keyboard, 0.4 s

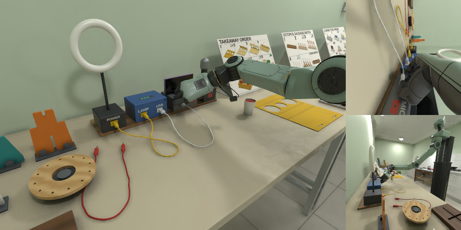R 25 336 767, -49 66 57, -79 -7 -61, 0, tips 24 42 129, 24 69 131, 8 54 75, -13 52 67. Camera 378, 0 45 89, 100 1 0

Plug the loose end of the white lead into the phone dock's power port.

> d2 f3 s1
